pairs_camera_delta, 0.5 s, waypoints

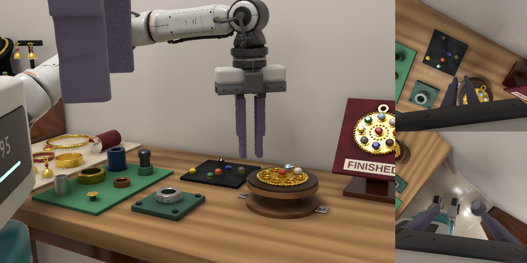R -62 -44 299, 3 97 24, 5 24 -97, 128. L 105 38 876, 4 97 25, 100 -6 7, 20. Base. Camera 331, -3 -97 -24

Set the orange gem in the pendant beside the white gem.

R: position x=+0 y=+0 z=+0 rotation rx=-0.1 ry=+0.0 rz=+0.0 | L: position x=-60 y=+17 z=+67 rotation rx=+0.7 ry=+13.2 rz=+4.0 | base forward=+0 left=+0 turn_left=+0.0
